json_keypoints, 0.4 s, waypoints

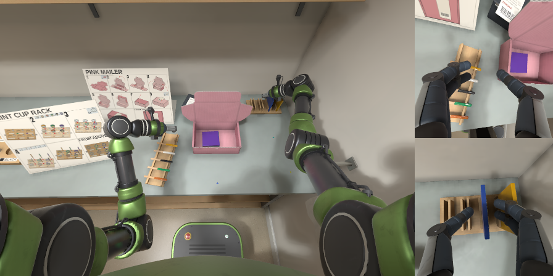R 821 -365 95, 57 -8 -82, 1 -99 10, 36, tips 0 -27 146, 12 26 147, -12 26 146. L 532 182 166, 47 -18 -86, 1 -98 21, 45, tips 0 32 145, 12 -31 146, -12 -30 146. Base. Head 0 58. Camera 104 0 800, 53 0 -85, 0 -100 0
{"right": {"points": [752.0, -355.3, 193.0, 820.6, -336.9, 92.3, 821.1, -392.7, 98.1], "thumb": [0.0, -27.2, 145.6], "index": [11.5, 25.8, 146.9], "middle": [-11.5, 26.1, 146.4]}, "left": {"points": [475.9, 203.4, 269.8, 532.8, 149.7, 173.2, 532.2, 213.4, 159.4], "thumb": [0.0, 31.7, 145.4], "index": [11.5, -30.8, 146.4], "middle": [-11.5, -30.4, 146.2]}, "base": [0.0, 0.0, 0.000], "head": [-0.001, 1.012]}

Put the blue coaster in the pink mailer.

{"right": {"points": [752.5, -356.1, 190.6, 821.2, -345.0, 90.6, 821.5, -386.0, 94.9], "thumb": [0.0, -19.3, 145.6], "index": [11.5, 16.5, 146.9], "middle": [-11.5, 18.5, 146.4]}, "left": {"points": [475.8, 203.2, 269.9, 532.7, 149.4, 173.3, 532.1, 213.3, 159.5], "thumb": [0.0, 31.6, 145.1], "index": [11.5, -30.9, 146.3], "middle": [-11.5, -30.6, 146.0]}, "base": [0.0, -0.1, 0.000]}
